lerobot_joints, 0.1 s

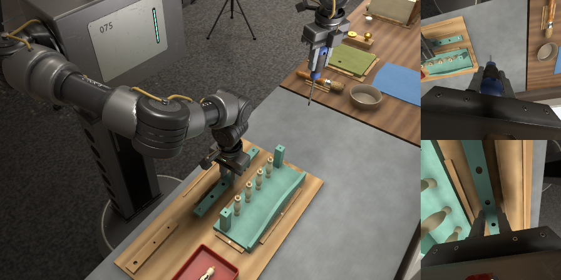R joints 88 -12 -115 88 -66 -2 93, 423 57 40, 0 0 -100, -99 -13 0, 25. L joints 135 44 -128 113 -74 27 135, 473 350 321, 0 1 -100, 30 95 0, 32. Torso joints 815. Base. Camera 860 -433 925, -49 47 -74, 71 71 -2
{"right_j1.pos": 87.6, "right_j2.pos": -11.6, "right_j3.pos": -114.6, "right_j4.pos": 88.4, "right_j5.pos": -65.8, "right_j6.pos": -1.8, "right_j7.pos": 92.6, "right_grip.pos": 23, "left_j1.pos": 135.2, "left_j2.pos": 43.7, "left_j3.pos": -128.3, "left_j4.pos": 113.2, "left_j5.pos": -74.0, "left_j6.pos": 26.6, "left_j7.pos": 134.8, "left_grip.pos": 29, "t1.pos": 815.4, "forward.pos": 0.0, "left.pos": 0.0, "turn_left.pos": 0.0}

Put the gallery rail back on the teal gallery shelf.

{"right_j1.pos": 93.0, "right_j2.pos": -10.7, "right_j3.pos": -111.3, "right_j4.pos": 92.7, "right_j5.pos": -68.0, "right_j6.pos": 1.9, "right_j7.pos": 95.6, "right_grip.pos": 0, "left_j1.pos": 135.3, "left_j2.pos": 43.7, "left_j3.pos": -128.3, "left_j4.pos": 113.3, "left_j5.pos": -74.1, "left_j6.pos": 26.7, "left_j7.pos": 134.8, "left_grip.pos": 0, "t1.pos": 815.0, "forward.pos": 0.0, "left.pos": 0.0, "turn_left.pos": 0.0}
